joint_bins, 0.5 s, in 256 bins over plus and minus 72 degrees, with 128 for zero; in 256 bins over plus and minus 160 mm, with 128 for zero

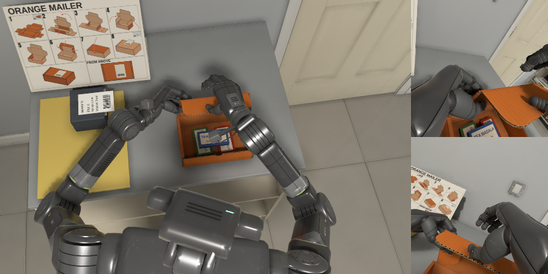R joints 39 18 -36 121 22 -67 39, 497 11 1059, 38 48 -79, 81 25 54, 40, tips 17 20 124, 21 75 125, 4 76 125, -13 76 122, -28 78 110. L joints 27 32 -28 109 50 -46 65, 515 65 975, 11 -88 -46, -99 -12 1, 3, tips 12 -36 124, 20 -53 124, 4 -55 124, -12 -57 120, -28 -55 109. Torso joints 313. Base. Camera -80 -13 2048, 42 2 -91, 10 -100 2

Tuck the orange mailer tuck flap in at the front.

131 128 130 128 130 116 132 135 127 127 127 128 128 128 128 128 128 128 128 128 128 128 128 128 128 128 128 128 128 128 0 128 128 128 128 127 128 128 128 128 128 128 128 128 128 128 128 128 128 128
